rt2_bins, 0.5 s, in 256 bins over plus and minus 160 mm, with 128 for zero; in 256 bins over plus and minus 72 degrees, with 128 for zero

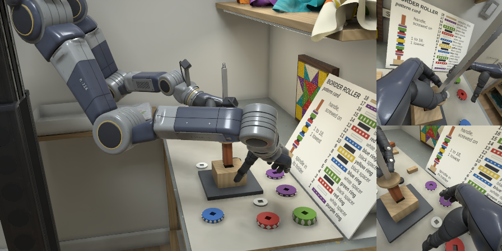R 537 -310 110, -24 41 -88, 87 50 0, 96, tips 15 -12 123, 21 106 124, 4 106 125, -13 107 122, -28 104 102. L 495 -183 172, 3 -86 -51, -100 -4 1, 1, tips 15 -35 124, 16 -57 125, 7 -45 63, -10 -43 56, -22 -42 51. Base. Camera 290 -1111 544, 10 93 -35, 99 -13 -5

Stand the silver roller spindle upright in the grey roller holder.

0 128 128 128 128 128 128 0 128 128 128 128 128 128 128 128 128 128 128 128 128 128 128 130 128 126 128 128 123 255 128 128 128 128 128 128 128 128 128 128 128 128 128 128 128 128 128 128
